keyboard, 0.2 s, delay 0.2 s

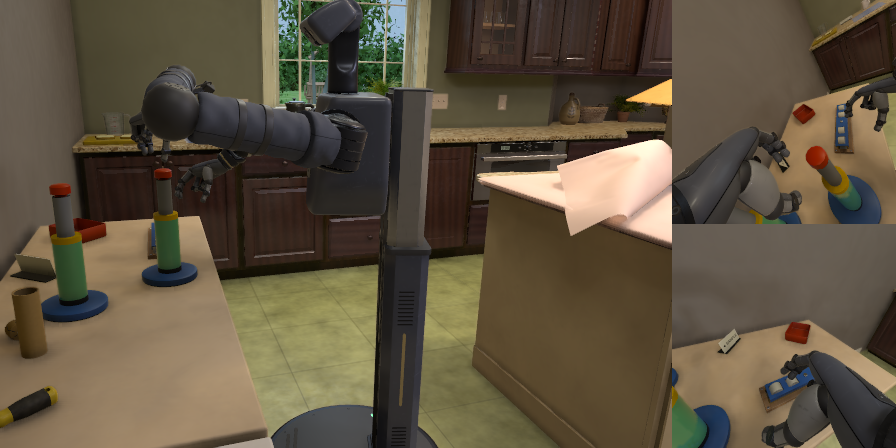R -427 362 1566, -28 82 -50, -90 -5 43, 76, tips 15 2 124, 24 92 126, 6 93 125, -10 41 66, -22 40 59. L -439 195 1311, -11 98 17, 80 19 -57, 49, tips 15 -15 124, 24 -78 125, 6 -79 126, -10 -40 66, -21 -40 59. Base. Camera 546, 0 27 96, 100 -2 0

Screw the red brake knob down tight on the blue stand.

L> d3 f1 s19 i2 q8 j2 x1
